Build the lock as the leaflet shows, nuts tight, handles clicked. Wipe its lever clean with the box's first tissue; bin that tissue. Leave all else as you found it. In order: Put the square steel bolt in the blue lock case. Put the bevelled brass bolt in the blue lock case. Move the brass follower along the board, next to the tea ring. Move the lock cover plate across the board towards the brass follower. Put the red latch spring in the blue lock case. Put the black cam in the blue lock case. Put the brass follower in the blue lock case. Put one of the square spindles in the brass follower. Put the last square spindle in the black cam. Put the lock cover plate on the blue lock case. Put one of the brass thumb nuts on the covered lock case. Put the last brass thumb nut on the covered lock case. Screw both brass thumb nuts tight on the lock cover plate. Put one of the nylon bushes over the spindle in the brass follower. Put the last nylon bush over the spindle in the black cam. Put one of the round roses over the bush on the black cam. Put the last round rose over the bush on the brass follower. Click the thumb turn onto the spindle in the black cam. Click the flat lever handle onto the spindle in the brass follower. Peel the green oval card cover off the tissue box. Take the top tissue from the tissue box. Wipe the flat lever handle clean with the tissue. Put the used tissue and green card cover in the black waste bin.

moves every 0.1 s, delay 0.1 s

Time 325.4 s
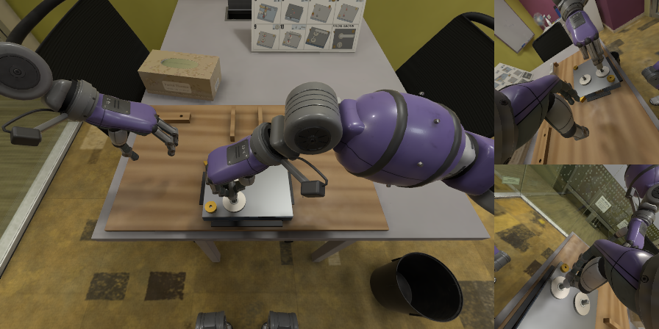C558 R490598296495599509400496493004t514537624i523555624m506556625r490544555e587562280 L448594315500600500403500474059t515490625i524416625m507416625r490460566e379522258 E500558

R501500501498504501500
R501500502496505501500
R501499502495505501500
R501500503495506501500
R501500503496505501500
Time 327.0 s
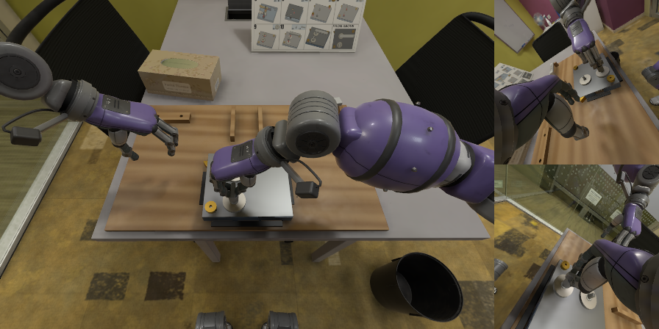C558 R490602297494600500400494507004t514537624i523555624m506556625r490544555e588564277 L448594315500600500403500474059t515490625i524416625m507416625r490460566e379522258 E500558

hold
R500501499
hold
hold
hold
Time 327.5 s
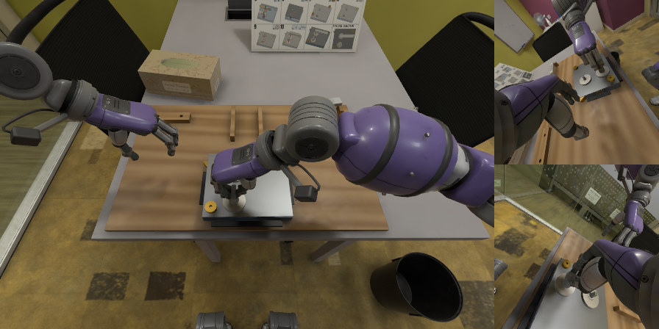C558 R490604297494600500400494508004t514537624i523555624m506556625r490544555e588565277 L448594315500600500403500474059t515490625i524416625m507416625r490460566e379522258 E500558

Rt504529487i498487495m500485492
Rt501510497i499495499m500495498
Rt500499500i500501500m498500500
Rt499499500i500501500m497501500
R500501500t499499499i500502499m499502499
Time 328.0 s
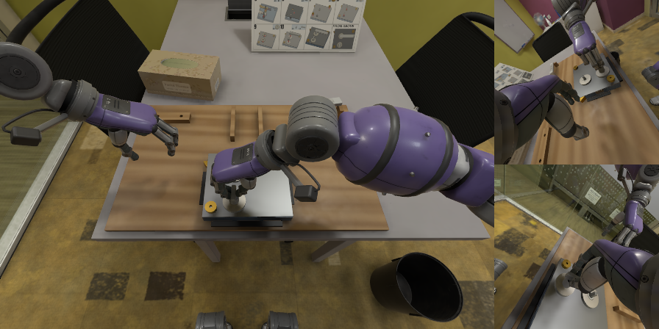C558 R490604297494600500400494508006t515535624i523556625m507557626r490544555e588565277 L448594315500600500403500474059t515490625i524416625m507416625r490460566e379522258 E500558

Rt500499499i500502499m500502499
Rt500495500i500506500m500506500r500499502
Ri500506501r500498505
R499499500r500497506
R499495500500498499500i501501500r500498507
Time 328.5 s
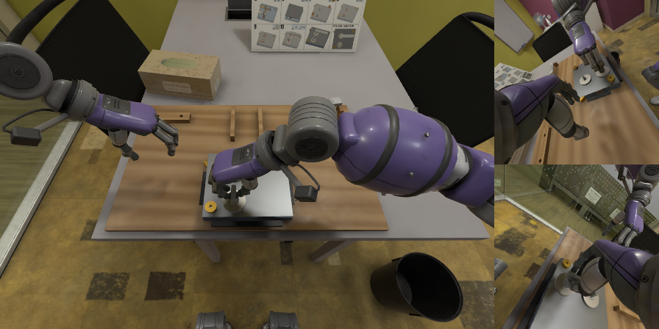C558 R491604297494600500400494508017t514531624i523562625m506563625r490542558e588565277 L448594315500600500403500474059t515490625i524416625m507416625r490460566e379522258 E500558

R499490500500495497500t501500500i501500500r500499505
R500488500500494495500r500500504
R500489500500495496500
R500493500500497498500
R500498500
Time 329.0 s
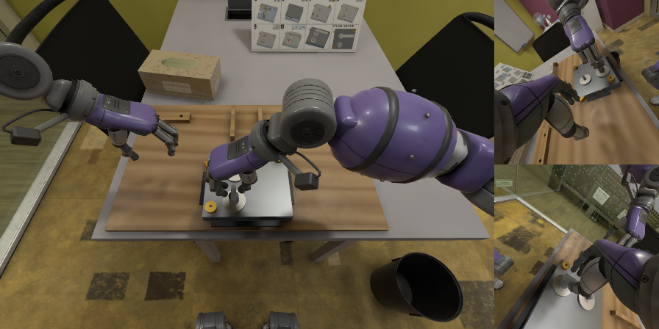C558 R490599297499600500400499500019t515530624i524564625m506564625r490540566e586562281 L448594315500600500403500474059t515490625i524416625m507416625r490460566e379522258 E500558

hold
Rt500501500i500498500m500497500
Rt500504500i500496500m500495500
Ri500496500m500495500
Ri500495500m500495500
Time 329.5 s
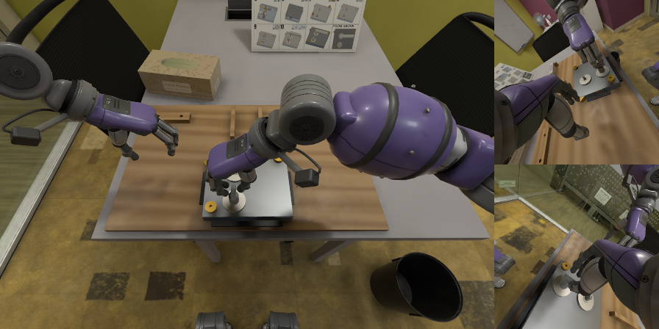C558 R490599297500600500400500499014t515532624i524561625m506561625r490540566e585562281 L448594315500600500403500474059t515490625i524416625m507416625r490460566e379522258 E500558

Rt500503500i500495500m500495500
Ri500495500m500495500
Rt500503501i500495500m500495500
Rt500503501i500495500m500495500
Rt500504500i500496500
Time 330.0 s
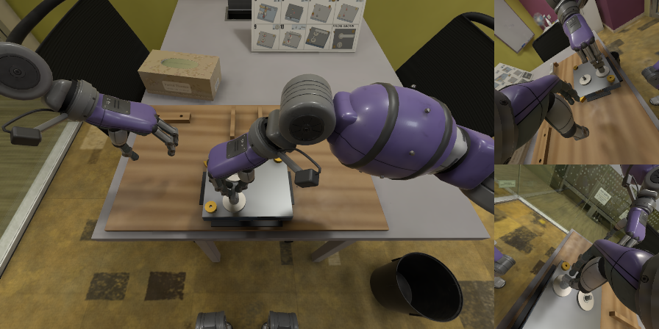C558 R490599297500600500400500499002t515536625i524554626m506553626r490540566e585562281 L448594315500600500403500474059t515490625i524416625m507416625r490460566e379522258 E500558

Rt500506500
Rt500506498i499497499m500498498
R500502500t501518493i497491496m500492495r500500498
R500505500t504530485i495485493m499486492r500500497
R500508500t503523489i497489495m499490494r500500497
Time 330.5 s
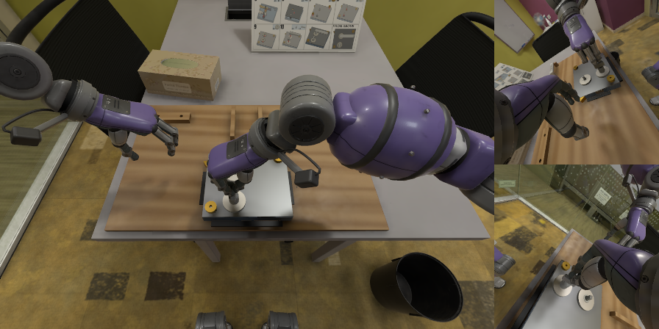C558 R490599297500600500400500499000t515543624i524549625m507549624r490540565e586562281 L448594315500600500403500474059t515490625i524416625m507416625r490460566e379522258 E500558

R500509500t501513495i497494498m499494497r500500497
R501511500t503523488i494491496m498489494r500500497
R501514501t505534479i493484491m497483489r500500497
R502514501i494483491r500500497
Rr500501497
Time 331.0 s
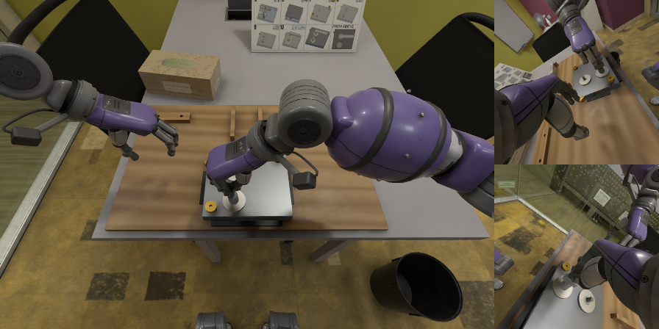C558 R489600297498600500400498499000t515547622i524547624m506548624r490541560e585563281 L448594315500600500403500474059t515490625i524416625m507416625r490460566e379522258 E500558

R503513501500500498500
Rr500501498
hold
Rr500501499
R504512502
R504508502
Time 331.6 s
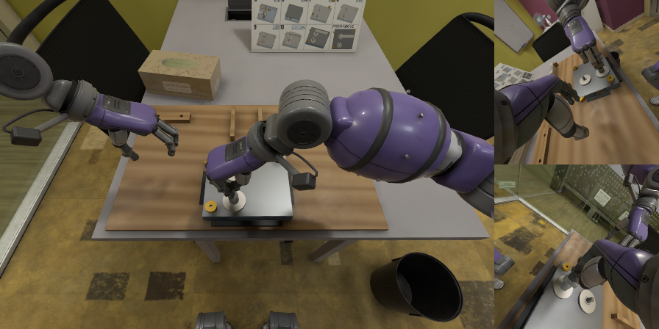C558 R489600296499600500400499499000t514547622i523546624m505548624r490542556e585563281 L448594315500600500403500474059t515490625i524416625m507416625r490460566e379522258 E500558

R503505502
R502501502r499501499
R502497502t506531481
R501497501t504521488i497493496m499491494r500499502
Rt502500498i500505499m500505499r501497506
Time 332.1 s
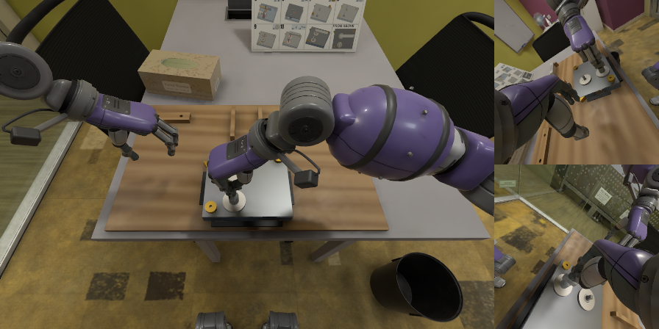C558 R490599297500600500400500499000t515547622i523547624m506548624r489543555e585562281 L448594315500600500403500474059t515490625i524416625m507416625r490460566e379522258 E500558

Rt500485502i502515501m500514501r500499507
Rt499483503i501511501m499514502r500499508
Rt499485503i501509501
Ri499503500m500504501
hold
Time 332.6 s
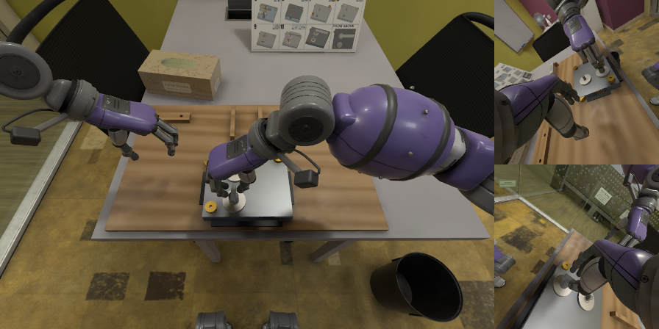C558 R490599296500600500400500499017t515531624i525563626m507563625r490540566e585562281 L448593315500600500403500474059t515490625i524416625m507416625r490460566e379522258 E500558

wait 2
R500501500
R500504500
R500508500
R500510500
R500510500
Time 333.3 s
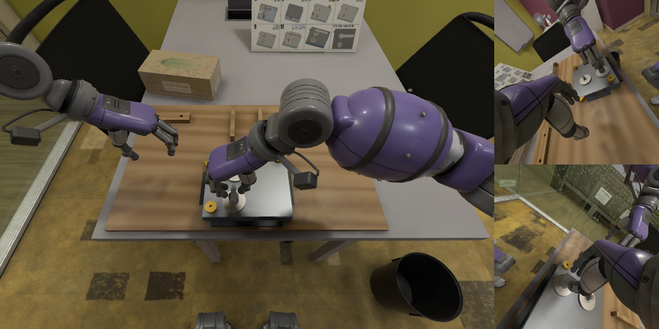C558 R490601297500600500400500499019t515530624i524563626m507564626r490540566e585563281 L448594315500600500403500474059t515490625i524416625m507416625r490460566e379522258 E500558

R500506500
R500502500
hold
Rt500503500i500496500m500497500
Rt500505500i500494500m500494500
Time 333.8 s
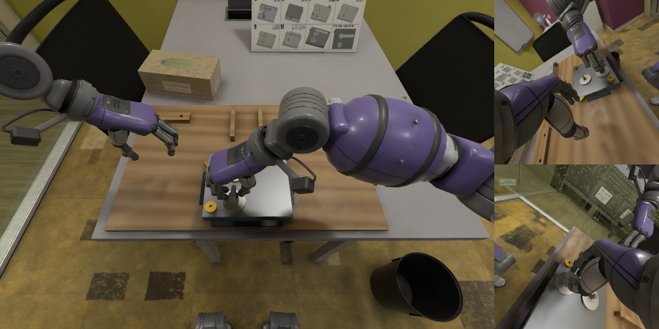C558 R490604297500600500400500499019t515530624i524563626m507564626r490540566e585564280 L448594315500600500403500474059t515490625i524416625m507416625r490460566e379522258 E500558

Rt500505500i500494500
Rt500505500i500494500m500494500
Rt500504500i500499500m500494500
Rt499500500i499497499m500499499
Rt501515494i498490496m499493495r500500499
Rt503530486i496482493m498486492r500500497
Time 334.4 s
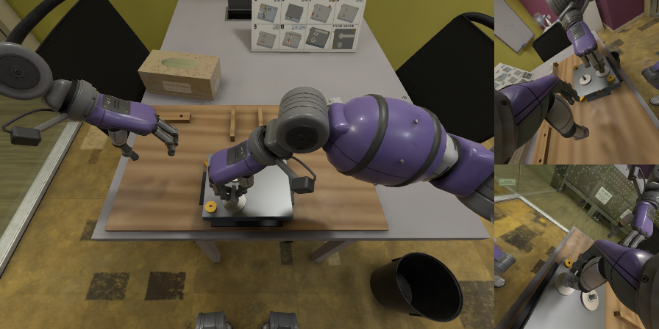C558 R490603297500600500400500499008t515535625i524558626m507557626r490540566e585564280 L448594315500600500403500474059t515490625i524416625m507416625r490460566e379522258 E500558

Rt505539478i495477489m498481489
Rr500500497
Rr500500497
Rt505537479
Rr500500497
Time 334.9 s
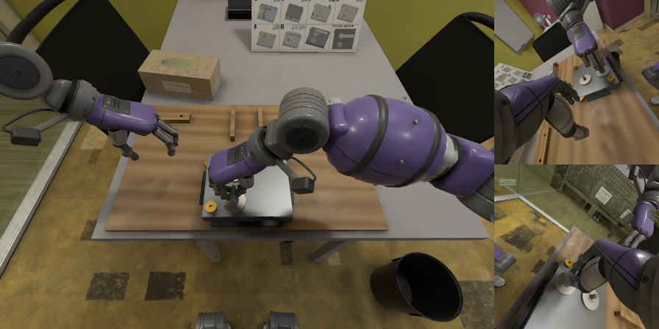C558 R490604297500600500400500499004t515538624i523557626m506556625r490541562e585564280 L448594315500600500403500474059t515490625i524416625m507416625r490460566e379522258 E500558

hold
R500498500r500501497e500496503
R500497500
hold
Rr500501498
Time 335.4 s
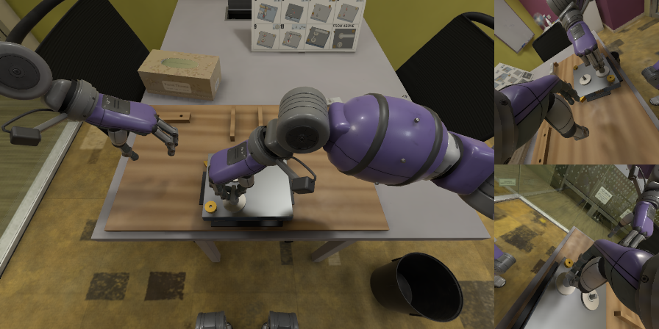C558 R490603296500600500400500499004t515538624i523557626m506556625r490541558e586563280 L448593315500600500403500474059t515490625i524416625m507416625r490460566e379522258 E500558

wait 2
R500498500t502520492i498488496m499490496
Rt500501500i500499500m500499500r500500501
R500494500t500499500i500501500m500501500
R501489502500501500500t500499499i499501499m500501499
R507484510500505500500t500499499i499502499m500502499
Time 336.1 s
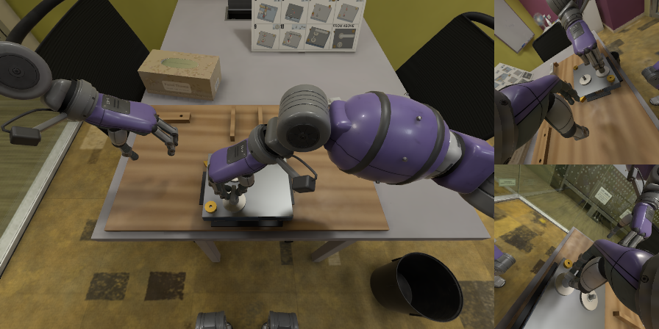C558 R490602297500600500400500499008t515535624i524559626m506557626r490542557e586563281 L448593315500600500403500474059t515490625i524416625m507416625r490460566e379522258 E500558

R515484520500511499500t500501500i500500499m500500499
R523491530499517500500t500495500i500505500m500506500r500498504
R529497539500521500500t500490500i500510500m500511500r500499505
R531501541500522500500t500485500i500515500m500516500r500499506
R531501542500523500500t500486501i500513500m500513501r500499505
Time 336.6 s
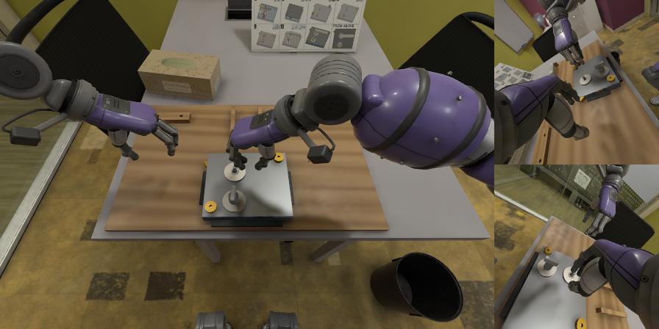C558 R501596312500600500404500527023t515529624i523566625m506566625r490541561e592558279 L448593315500600500403500474059t515490625i524416625m507416625r490460566e379522258 E500558

R530500542500523500500
R530500542500523500500r500500502
R530500542501523499500e505493499
R531500542501523499500r500500501
R530500541501523500500
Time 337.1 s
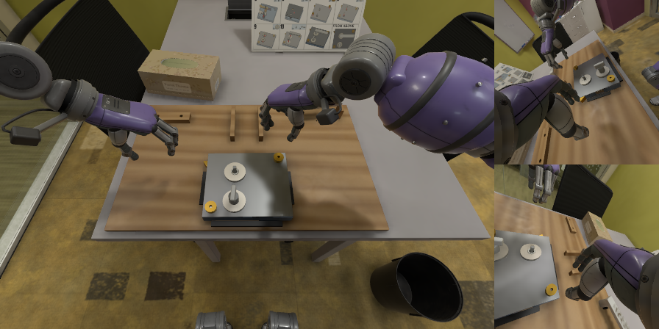C558 R518597335500600500424500566045t515517625i523577625m506576626r490540566e596556276 L448593315500600500403500474059t515490625i524416625m507416625r490460566e379522258 E500558

R530500542500523500500
R529500542500523500500
R529500541501522499500
R529500540501522499500
R528500539501521500500
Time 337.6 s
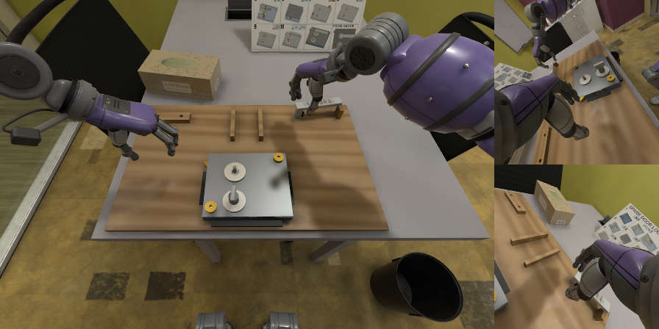C558 R535597358500600499459501591045t515517625i523577625m506576626r490540566e594555279 L448594315500600500403500474059t515490625i524416625m507416625r490460566e379522258 E500558

R523507532501517500500
R515513522501512499500
R507515511500506499500
R502513503e497502501
R499508500501500500500e501500499
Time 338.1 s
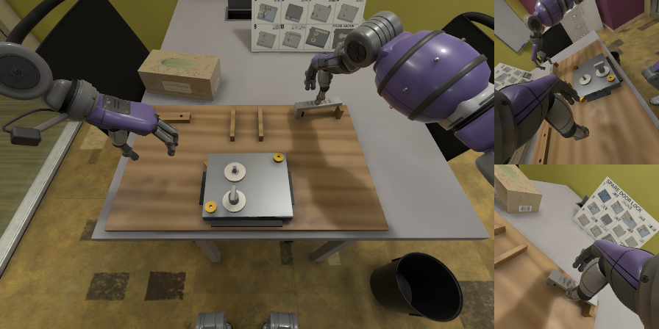C558 R544602370500600499482501598045t515517625i523577625m506576626r490540566e588556283 L448594315500600500403500474059t515490625i524416625m507416625r490460566e379522258 E500558

hold
hold
hold
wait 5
R500503500
R500508499
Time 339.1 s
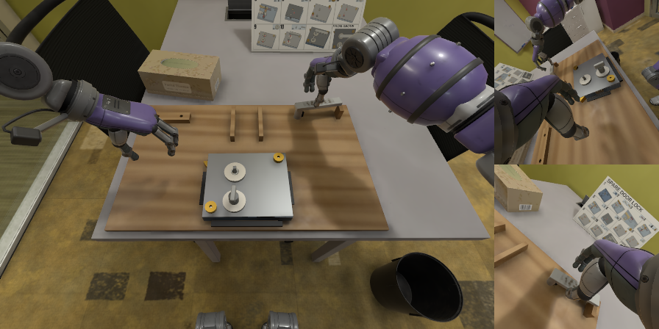C558 R544603371500600500482500598045t515517625i523577625m506576626r490540566e588556283 L448594315500600500403500474059t515490625i524416625m507416625r490460566e379522258 E500558

R500513499
R500515500t500504500i500497500m500496500
R500513500t500506500i500495500m500494500
R500509499m500494500
R500505499t500505500i501495500m500494500
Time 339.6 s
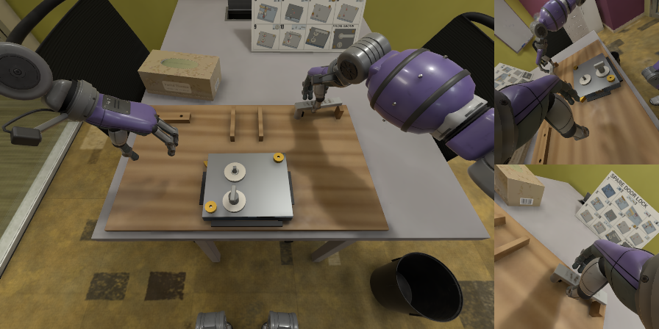C558 R544610370500600500482500598037t515521625i523573625m506572626r490540566e587559282 L448594315500600500403500474059t515490625i524416625m507416625r490460566e379522258 E500558

R500502500t500504500i501495500m500494500
Rt500505500i500495500m500494500
Rt499505500i500495500m500494500
Rt499505500i500495500m500499500
Rt500500499i500495500m500500499
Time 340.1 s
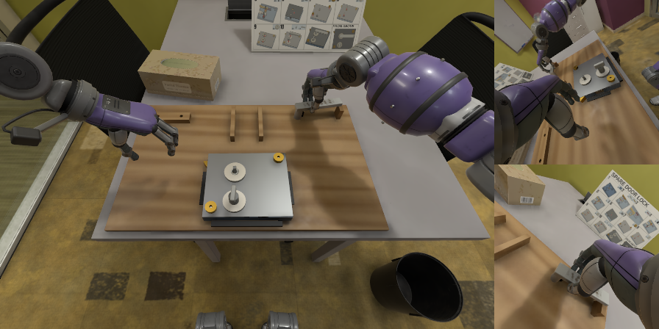C558 R544611370500600500482500598024t515526625i524566625m506564626r490540566e587559282 L448594315500600500403500474059t515490625i524416625m507416625r490460566e379522258 E500558

Rt500503499i500499500m500497499
Rt501512497i499496498m500492497r500500499
Rt502522494i498492497m499489496r500500497
Rt502528491i498489496m499487495
R500499500t502526491r500500497
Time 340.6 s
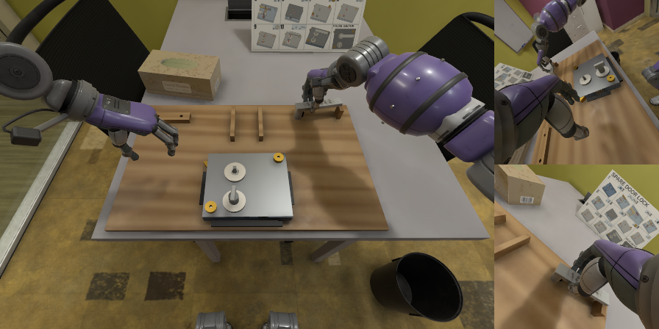C558 R544611370500600500482500598021t515528624i523564625m506563625r490540564e587559282 L448594315500600500403500474059t515490625i524416625m507416625r490460566e379522258 E500558

R500493500r500500497
R500485500m499487494
R500472500r500500497
R499462499
R495457495500501500500r500501497
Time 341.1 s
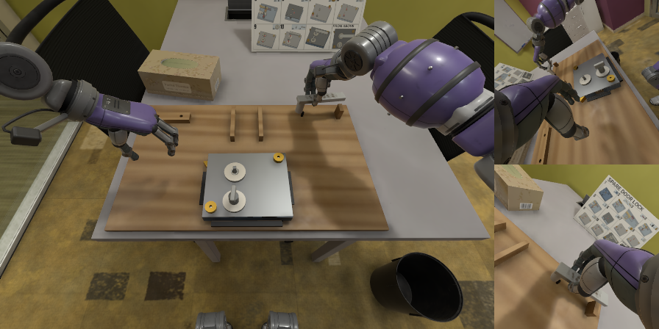C558 R544602370500600500482500598021t515528624i523564625m506564626r490540560e588557282 L448594315500600500403500474059t515490625i524416625m507416625r490460566e379522258 E500558

R489462488499502500500
R479476475499503500500e505492500
R469488464500503500500r500501499
R464497458500504500500
R463499456500504500500
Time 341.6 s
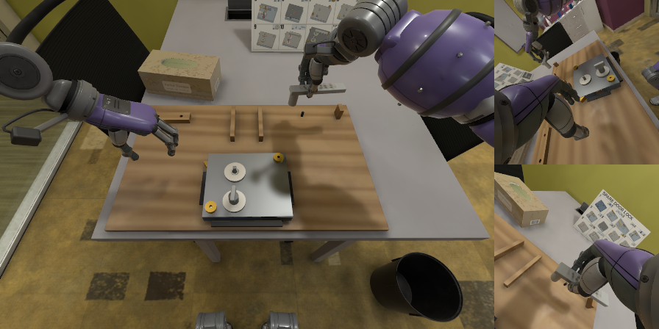C558 R533588357500600500486500599021t515528624i523564625m506563626r490542557e591552282 L448594315500600500403500474059t515490625i524416625m507416625r490460566e379522258 E500558

R463500456499504500500r500501499
R463501456499504500500
R463500457499504500500e481509508
R464500458499504500500e477508510
R463500457500504499500t501524492m500486494e471511511
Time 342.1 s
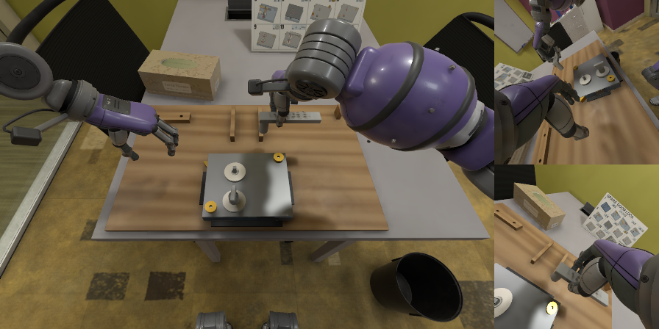C558 R513588334500600500495500600021t515528624i523564625m506563626r490543556e585558284 L448594315500600500403500474059t515490625i524416625m507416625r490460566e379522258 E500558

R465502459500504499500e468513510
R471508467499503500500e472513506
R480514477499502500500e481513501
R490516488e491510497
R497515496e499507496
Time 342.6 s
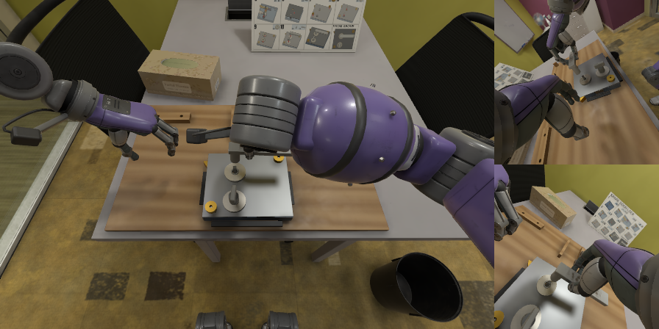C558 R498592316500600500500500600021t515528624i523564625m506563626r490543556e571565287 L448594315500600500403500474059t515490625i524416625m507416625r490460566e379522258 E500558

R500509500
hold
hold
hold
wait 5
R500500500500498499500
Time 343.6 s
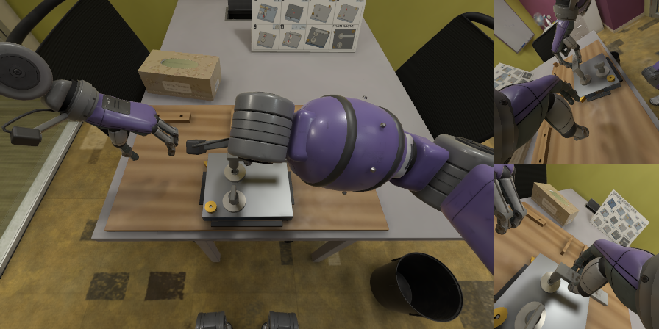C558 R498596316500600500500500600021t515528624i523564625m506563626r490543556e571567286 L448594315500600500403500474059t515490625i524416625m507416625r490460566e379522258 E500558

R499501500500497498500
R499501500500496498500
R499501499500496499500
R500500499500498499500
hold
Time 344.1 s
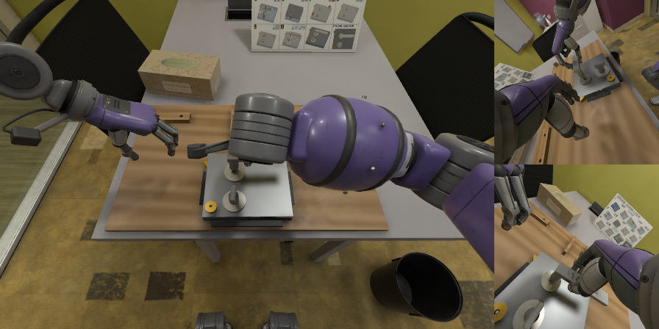C558 R498596316503600500494500600021t515528624i523564625m506563626r490543556e571566286 L448594315500600500403500474059t515490625i524416625m507416625r490460566e379522258 E500558

hold
R500500500
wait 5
R500501500
R501502500500501500500
R501502500
R500503500
